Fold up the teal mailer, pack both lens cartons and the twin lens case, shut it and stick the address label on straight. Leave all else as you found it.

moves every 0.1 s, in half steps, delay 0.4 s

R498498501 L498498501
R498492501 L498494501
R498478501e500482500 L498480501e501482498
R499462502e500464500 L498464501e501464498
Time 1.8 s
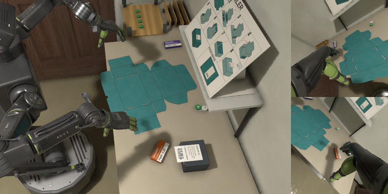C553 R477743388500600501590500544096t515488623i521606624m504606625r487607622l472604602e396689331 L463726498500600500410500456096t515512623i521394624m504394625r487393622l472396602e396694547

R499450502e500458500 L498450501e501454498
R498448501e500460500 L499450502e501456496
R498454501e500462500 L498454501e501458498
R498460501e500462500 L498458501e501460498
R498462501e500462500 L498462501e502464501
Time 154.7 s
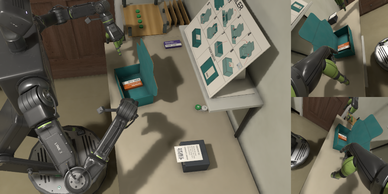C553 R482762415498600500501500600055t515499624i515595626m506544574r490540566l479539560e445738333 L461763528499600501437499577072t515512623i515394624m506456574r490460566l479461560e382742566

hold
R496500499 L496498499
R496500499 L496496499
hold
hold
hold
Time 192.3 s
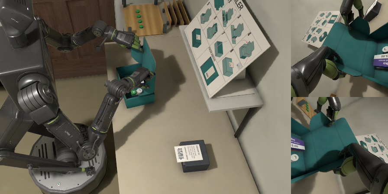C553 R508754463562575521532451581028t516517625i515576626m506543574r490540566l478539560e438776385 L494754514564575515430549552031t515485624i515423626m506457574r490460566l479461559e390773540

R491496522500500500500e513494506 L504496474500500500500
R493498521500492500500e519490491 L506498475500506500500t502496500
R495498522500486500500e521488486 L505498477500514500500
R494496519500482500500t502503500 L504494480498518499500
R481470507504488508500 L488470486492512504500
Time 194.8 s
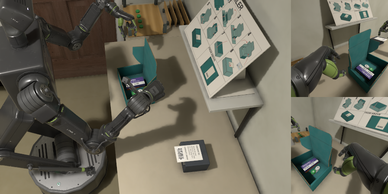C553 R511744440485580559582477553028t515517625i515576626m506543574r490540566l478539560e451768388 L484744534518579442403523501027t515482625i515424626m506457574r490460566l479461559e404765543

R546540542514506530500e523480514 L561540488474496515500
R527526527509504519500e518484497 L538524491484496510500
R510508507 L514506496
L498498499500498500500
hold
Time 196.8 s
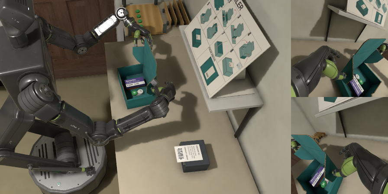C553 R520757458463558573588498547035t515512625i515581626m506543574r490540566l478539560e452768394 L501758522508558419400502492034t515487625i515420626m506457574r490460566l479461559e410766535

R487498521t501511500i500492500e501500490 L500498475t501489500i500507500
R490498520t501512499i500493499e500500494 L504498474t501487499i500502499e500500500
R491498520t502504499i501493498e501500504 L505498477t501495499i501508498e499496508
R496498520t502505498i502488497m500500499r500500499l501500499 L505496483t502495498i502512497m500500498r500499498l500500499e499496508
R496498518t502504498i502488496m500500497r500500498l501500498 L505498485t502497498m500500497l500500498
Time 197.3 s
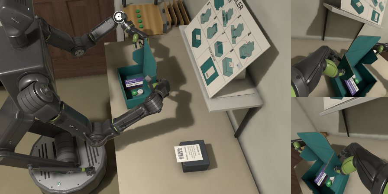C553 R515758464462558573588498547014t514524625i516563626m506543574r490540566l478539560e450769394 L500758515508558419400502492014t514476625i515437626m507457574r490460566l479461559e409768533

R498496514t502510497i501490497r500500497 L504498487t502492498i501509498m500500497r500500497
R496496511t502512497i501493498m500500497r500500497l500500497 L504496489t502490497m500500497r500500497l501500498
R496496511t503512498m500500497r500500497 L504496489t502489497i501506498m500500497l501499498
R499496510t503510498i501494498m500500497l500500498 L505496491t502489498i501507498m500500497r500499498l501499498
R499498508t502509498i501492497m500500497r499501498l500501498 L505496491t502490498i501508497r500499498l500499498
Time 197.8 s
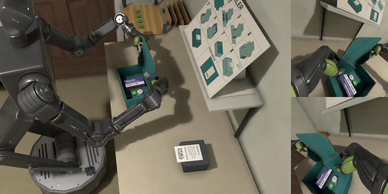C553 R514758468462558573588498547005t514528624i517554624m506544572r490540564l479539558e450769396 L502758510507558419400502492006t514472624i516445625m507457572r490459564l478461558e408768534

R499498508t502510497i502489496m500500497r499501498 L504498493t502491498i501508497m500500498
R499498508t503512497i502489496l500501498e506494494 L504498493t503488497i502510497r499499498l500500498
Rt503514496i502488496m500501498r500501498l500501498 Lt503487496i502510496m500499498r499499498
R498498506t503516495i502487495m500501498r500501498 L502498492t503485495i502511496m500499498l500500498
R496498505t503518494i502486494 L500498494t503483495i502513495m500499498r500499498l500499499
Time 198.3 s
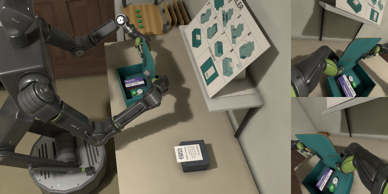C553 R515758470463557573588498547000t514534623i517551624m507544568r490541560l479540555e451769397 L503758509508558419400502492000t514466623i517448624m507456568r490459561l479460555e410767533

Rt503516495m500500498r500501498l500500499 L498496493t503482494i502514494m500500498l500499499
Rt503514496i502489496l500500498 Lt503484495i502513495m500500498r500499498l500499499
Rt503512497i502491497 Lt503487496i502510496l500499499
R494498505t503510497i501493497l500501499 Lt503490497i501507497
Rt503508498i501495498m500501499 Lt503493498i501505498m500500499r500500499l500500499
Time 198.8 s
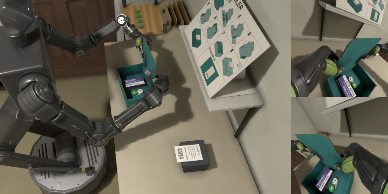C553 R515758471463557573588498547000t514533623i517550624m507545565r490542558l478541553e452768395 L504758509508558419400502492000t514466623i517449625m507455565r490457558l478459553e410767533

R494498505t502505499i500497499 L498498493t502495499i500503499
R489498501t500502500i500499500m500499500l500499500 L492498493t501498500i500501500
R485498495t500499500i500501500m500499501 L485498495t500501500i500499500m500500501r500500501l500500501
R485498489t500497500i500502500 L483498501t500503500i500498500
R488498486t500495500i500504500 L481498507t500505500i500496500
R491498481t501484499i499521499m500498503r500499502l500500503 L481498513t501515499i499480499m500501504r500500503l501501503
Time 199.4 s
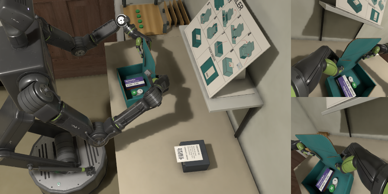C553 R515758471462557573588498547001t514532624i517552625m507545563r490543556l478542551e451768395 L503758509508558419400502492001t514467624i517448625m507455563r490457556l478458551e409767533

R493498477t501471499i499533498m500499507r500498506l501499503 L480498517t501515499i499479498m500500504r500502506
R496498472t502461497i500547495r500498506l501498506 L483498522t501514499i499479497m500500505r500501504l501502505
R500498468t501475499i500527499m500500506r500499503 L483498526t500503500i499494500m499500506r500500503l500500503
R508498463t500494500i500510501m500500504r500500502l500500503 L487498536t500497501i500502502r500500502l500500502
R516498457t499506501i499497502r500500502l501500502 L490496545t500493501m500501504l500500502
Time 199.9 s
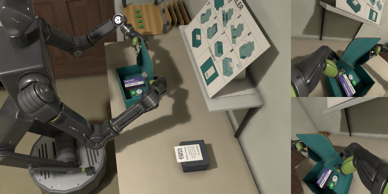C553 R512758466463557573588498547027t515516624i516572625m507543567r490542559l477541553e449770392 L498758511508558419400502492023t515481624i516430625m507456567r490458560l478459554e406769534

R531498449r500499503 L499490556i500504501r500500502
R543498444i500498500m500501501r500500502l501500502 L507482565502500501500r500500502
R543502442497496495500r500500502 L509474551511496499500m500500501r500501501
R533508448495488490500 L503468530521492498500r500501501l501501501
R520506464492482485500 L499468510530490499500
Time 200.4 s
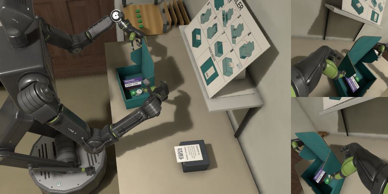C553 R516758455462557573588498547058t515497624i515597625m507543573r490540564l479539558e450768386 L496757522508558419400502492025t515481624i515426626m506457573r490458564l478460558e404766540

R508500482490476480500 L497472501534490498500r500501501
R503500490486474479500 L497474497534490498500
R503502490486474479500 L495474496534488498500
R501502490488472477500 L496474492535488496500
R501502490488472477500 L497472491535488496500
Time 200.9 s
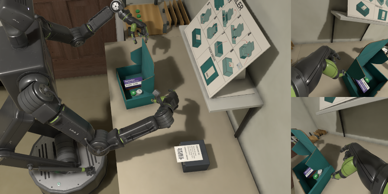C553 R524760444460567563579491561058t515497624i515596625m507544574r490540566l479539560e457761382 L498750530514575436401506486024t515480624i515427626m506457574r490460566l479461559e406761546

R501502490488474477500 L497472491534488498500
R499502489488474477500 L497474491534490498500
R499504489486472477500 L497476489534490498500
R500504487486472477500 L497476489534488498500
R498504487488474479500 L497476489534488498500
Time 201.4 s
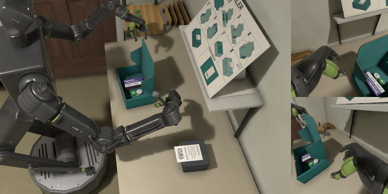C553 R525761441462580546561485578058t515497624i515596625m507544574r490540566l479539560e463754382 L497745530521590462403513478024t515480624i515427626m506457574r490460566l479461559e408756550

R497504489488474479500 L497476484534490498500
R499504489488472477500 L499472477530490499500
R499504489488472477500 L503468470523492499500
R497506489488474479500 L509470459513496500500
R497506489488474479500 L511474451
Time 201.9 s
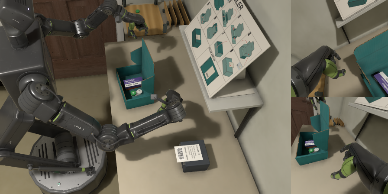C553 R526764437471592526535485592058t515497624i515596625m507544574r490540566l479539560e467749382 L497739528525597496406523474024t515480624i515427626m506457574r490460566l479461559e414751550

R497504489488472477500 L506484468
R497504489488472477500
R495506490486474477500 L497498501500500500500
R494504492488476479500
R495502494493484487500
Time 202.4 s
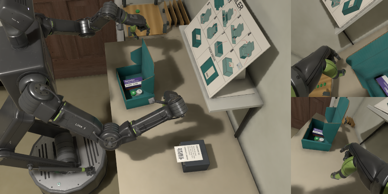C553 R527766433487599509507491599058t515497624i515596625m507544574r490540566l479539560e469746381 L500732518525597507407526473024t515480624i515427626m506457574r490460566l479461559e424745544

hold
hold
hold
hold
hold
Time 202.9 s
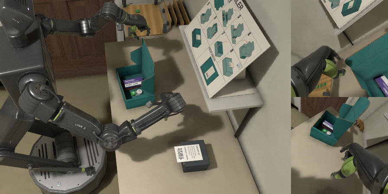C553 R527768430500600500489500599058t515497624i515596625m507544574r490540566l479539560e469745380 L500732518525597507407526473024t515480624i515427626m506457574r490460566l479461559e424745544

hold
R497496503
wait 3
L501498477t500495500i500506500
L507498452
L511498440t500495500i500506500
L509496440t500495500i500507500
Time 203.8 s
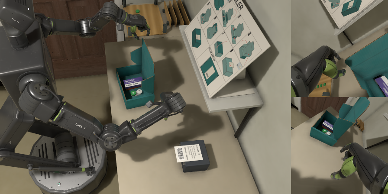C553 R527768431500600501489499599058t515497624i515596625m507544574r490540566l479539560e469745380 L500732518525597507407526473024t515480624i515427626m506457574r490460566l479461559e424745544

L508496442t500496500i500506500e526480477
L507496444500498500500t500496500i501507500e524466491
L506496454t500495500i501507500e520464498
L505498466t500495500i501507500e515470499
L502498482t500495500i501507500e508484501
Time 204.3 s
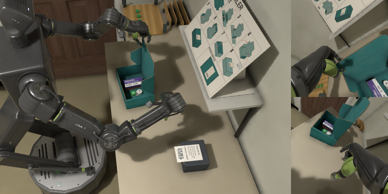C553 R527768431500600501489499599058t515497624i515596625m507544574r490540566l479539560e469746380 L503733503525597507407526473012t515473625i515436626m506457574r490460566l479461559e431743536

Lt500495500i501507500
Lt500495500
L496498501t499495500i500504499
Lt500498499
Lt501486495i502515495m500500498r500500499l500500499
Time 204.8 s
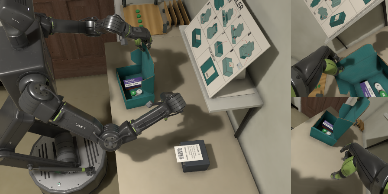C553 R527768431500600501490499599058t515497624i515596625m507544574r490540566l479539560e469745380 L505732495525597508408526472000t515466625i517446626m506457574r490460566l479461559e434736536

Lt503473488i505528486m500500497r500500497l500500497
L497498501t505464481i508536477m500500497l501500497
Li508535478m500500497r500500497
Lm500500497r500500497l501499498
Lm500500497l500500498
Lm500500497r500500497l500500498
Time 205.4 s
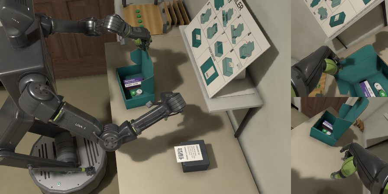C553 R527768431500600501489499599058t515497624i515596625m507544574r490540566l479539560e469745380 L505732495524597508408526472000t515462624i517451625m506457571r490460563l479461557e434736536

Lm500500497r500500497l500500498
hold
Lm500500497r500499497l500499498
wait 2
Lm500499498r500499499l500499499
hold
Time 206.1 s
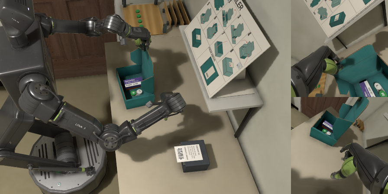C553 R527768431500600501490499599058t515497624i515596625m507544574r490540566l479539560e469745380 L505732495525597508408526472000t515462624i517451625m506456565r490460558l479460553e434736536

L497496503
Lr499499499l500499499
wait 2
L486500498505500483500
L474504496510500468500
L468508494510500463500
L472510495510500463500
L476516497511500464500
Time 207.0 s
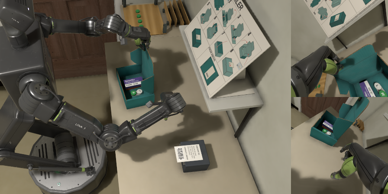C553 R527768431500600501490499599058t515497624i515596625m507544574r490540566l479539560e469745380 L503733495533594510410534473000t515462624i517451625m506455563r490458556l478458551e433738537

L478522495511500464500
L480530498511500464500e460534521
L484538499511500464500e458534520
L487544500511498464500e455536515
L489550501511498466500t505468483m500499500r500499500e455534511
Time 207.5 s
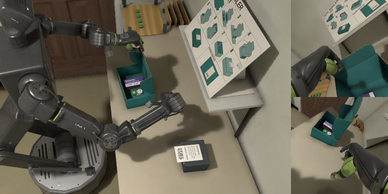C553 R527768431500600501490499599058t515497624i515596625m507544574r490540566l479539560e469745380 L497734493563575519428566478000t515461623i517450625m506455563r490458556l478458551e424747542

R499500502 L493550502511500472500
L495546503509500478500
L497532501506500487500
hold
hold
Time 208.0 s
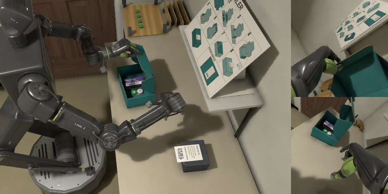C553 R527768431500600501490499599058t515497624i515596625m507544574r490540566l479539560e469745380 L495741492583551525452586485000t515461623i517449625m506455563r490457556l478458551e413755546

hold
L499518502500498500500t502482493i504520491
L495524503501498496500t500501500i500501500
L495530503503500499500t500502500i500498500
L499532502502500501500t500504500i500497500
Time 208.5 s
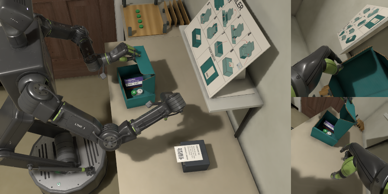C553 R527768431500600501489499599058t515497624i515596625m507544574r490540566l479539560e469745380 L494743492586544525458590487000t515461624i517450625m506455563r490457556l478458551e411757546

L501530504t500510500i499490499m500501503r500501502l500501501
L501528504t500524500i499477497m500500504r500503503l501503503
L501524504500498500500t500530500i500466495m500501507r500502506l500501504
L501520504t500521500i501468494m500501503r500501504l500501503
L499514504t500510500i501477495m500500505l501501506
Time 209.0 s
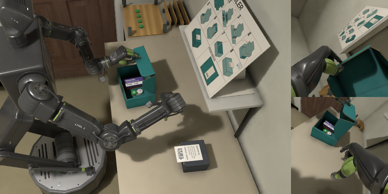C553 R527768431500600501490499599058t515497624i515596625m507544574r490540566l479539560e469745380 L493748492588540526461592489004t515467624i516440627m506455563r490458556l478458551e408759546

L497506501499500504500r500500502e506498500
L493484496495500517500i500498501m500501505r500500502e515492499
L488462490491500529500i499505503m500501503r500500502e524488491
L487448489489500534500i499510504r500500502e533482487
L485446493490500537500i499512504r500500502e541478484
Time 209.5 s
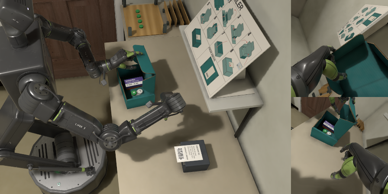C553 R527768431500600501489499599058t515497624i515596625m507544574r490540566l479539560e469746380 L494753492587541526461591488053t515494624i516397619m506456571r490460562l479461558e408760545

L485444495490500537500i500510503r500500502e546472479
L484444497490500539500i500507502e552468475
L486444498488500538500e555464471
L490446499489500536500
L500442500490500537500e558446468
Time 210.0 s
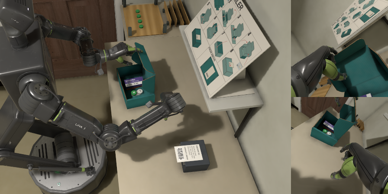C553 R527768431500600501489499599058t515497624i515596625m507544574r490540566l479539560e469745380 L490742490570568521435573480046t515494624i515409625m506457574r490460565l479461559e417755542

L515446505490502539500e555426484
L553468511489502534500e542416507
L589496518490500531500e528420517
L604508522490500531500e523420514
L600510523491500529500e521422507
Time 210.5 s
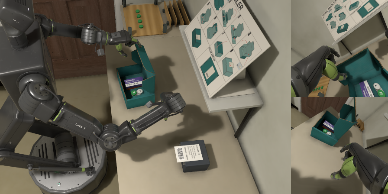C553 R527768431500600501490499599058t515497624i515596625m507544574r490540566l479539560e469746380 L489728489541590513414543474045t515494624i515413625m506457574r490460566l479461559e432742535

L562506516493500517500e512452502
L519500506497500503500
hold
hold
hold
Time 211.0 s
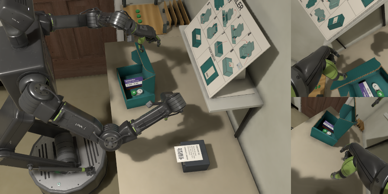C553 R527768431500600501489499599058t515497624i515596625m507544574r490540566l479539560e468746380 L512729494516599505406516471045t515494624i515413625m506457574r490460566l479461559e439722537

hold
L499502502
L499502502
L499500502
hold
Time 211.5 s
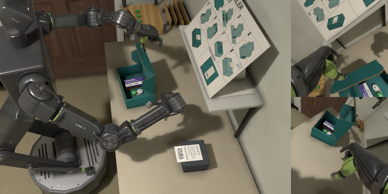C553 R527768431500600501490499599058t515497624i515596625m507544574r490540566l479539560e468746380 L512729494517598505406517472045t515494624i515413625m506457574r490460566l479461559e438722537

hold
L504524495e498496506
L504546489500498500500e495502509
L475540486
R499500504500498500500 L445524482
R503514524499490502500 L434520483
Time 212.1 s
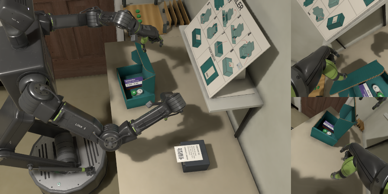C553 R527768431500600501489499599058t515497624i515596625m507544574r490540566l479539560e468746380 L513730494517598505406517472045t515494624i515413625m506457574r490460566l479461559e438721538

R510532549498482506500 L436524484
R512544569498478508500 L442528486
R511544579498478506500 L446532485
R494534586499484502500 L448538486t500503500
R477520591 L450542486
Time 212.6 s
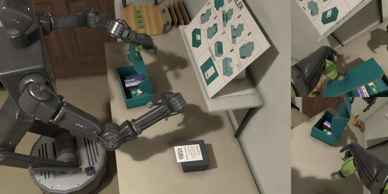C553 R528771434499600500484499599058t515497624i515596625m507544574r490540566l479539560e471744386 L503739489517598505406518471043t515492624i515413625m506457574r490460566l479461559e435727540

R469514591 L452544487e486526506
R467512592 L456546486t499503500
R468512593 L463546490
R469514591 L469542492
R472512583 L477532495
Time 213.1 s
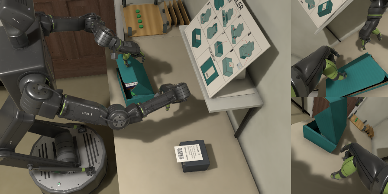C553 R527780457495600499471499596058t515497624i515596625m507544574r490540566l479539560e473741404 L489750485517598505406517471044t515493625i515413625m506457574r490460566l479461559e431735542

R473510573 L483522495t500501499
R472506554 L490510497t500500499
R472504535
R474500515
R477498499
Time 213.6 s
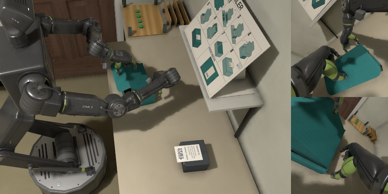C553 R519784481495600499471500596058t515497624i515596625m507544574r490540566l479539560e470741419 L481761483516599505406517471046t515495625i515413625m506457574r490460566l479461559e428742542

R485498493 Lt500499501
R493498496500500500500
R498498499
Lt500499500
hold
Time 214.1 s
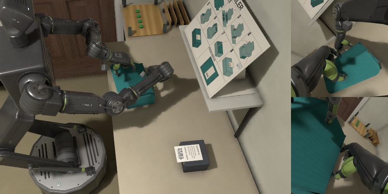C553 R512785487495600499471500596058t515497624i515596625m507544574r490540566l479539560e468746419 L480762482516599505406517471045t515495624i515413625m506457574r490460566l479461559e428742542

hold
hold
R499498497 Lt500498500
hold
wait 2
Lt501499500
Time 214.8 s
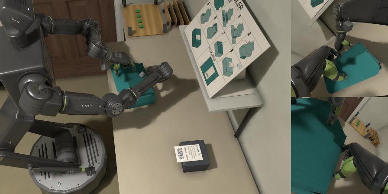C553 R512785487495600499472500596058t515497624i515596625m507544574r490540566l479539560e468746419 L480762482516599505406517471045t515494624i515413625m506457574r490460566l479461559e428742542

L498500499t502499500
L500504500
L503508499501500496500
L504508499504500489500t503499500
L508508502504498489500
L513506504
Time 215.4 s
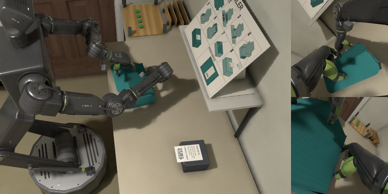C553 R513786487495600499472500596058t515497624i515596625m507544574r490540566l479539560e468746419 L480762482516599505406517471044t515494624i515413625m506457574r490460566l479461559e428742542

L519506506499500502500
Ri500500501 L523508507498500506500t502496501
L525510508498500506500
R496498499t502500501 L525510508499500504500t501492501e501494504
L519508506497500501500t501490501e499496504
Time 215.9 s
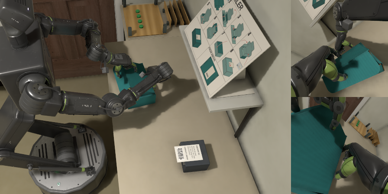C553 R513785487495600499472500596058t514497624i515596625m507544574r490540566l479539560e468745419 L484764483520598506407521471048t517498624i515413625m506457574r490460566l479461559e427743542

Lt501488501e499498502
Rt502505501i501497501 Lt501486501
Rt502512501i501490502m500500498r500500498l500500498 Lt502485501
Rt502519501i501482502m500500497r500500497 Lt502485501
Rt503521500i502479501m500500497l501500497 Lt502485500
